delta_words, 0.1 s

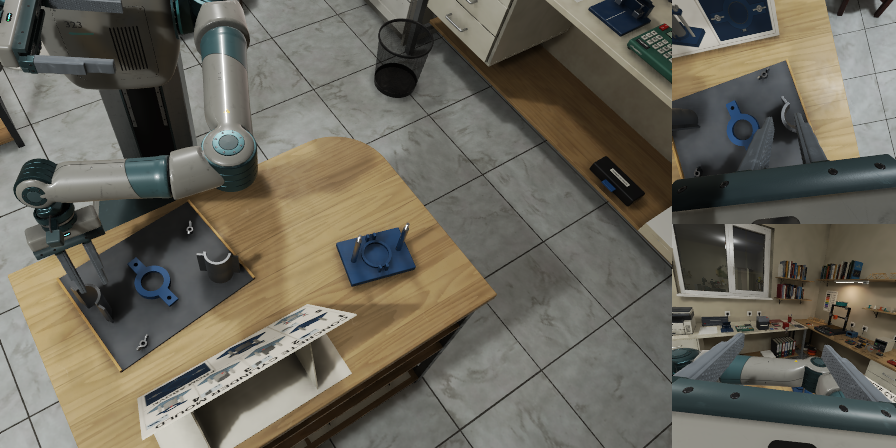R -316 691 768, 99 7 9, 9 6 -99, 128. L -404 1118 505, 17 94 -29, -87 0 -50, 34. Base. Camera 2052, 8 85 51, 100 -10 0

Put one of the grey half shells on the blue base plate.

R right 0 tipaway 0 L right 4 down 24 near 7 tipaway 0 B500500500
